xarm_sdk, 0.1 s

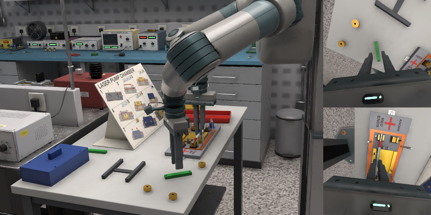R 352 -5 48, 0 0 -100, 98 -21 1, 8. L 405 300 52, 0 0 -100, 41 -91 0, 34. Base. Camera 223 1533 633, 17 -94 -29, -99 -16 -5
right.set_servo_cartesian([351.8, -4.9, 48.1, 179.7, 0.1, 78.1])
right.set_gripper_position(56)
left.set_servo_cartesian([405.2, 299.7, 51.7, 179.9, 0.1, 24.4])
left.set_gripper_position(228)
base.move(0.0, 0.0, 0.0)

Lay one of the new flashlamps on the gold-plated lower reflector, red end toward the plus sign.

right.set_servo_cartesian([352.3, -4.8, 41.4, 179.9, 0.2, 78.1])
right.set_gripper_position(38)
left.set_servo_cartesian([405.3, 299.5, 51.8, 179.9, 0.1, 24.4])
base.move(0.1, -0.1, 0.0)
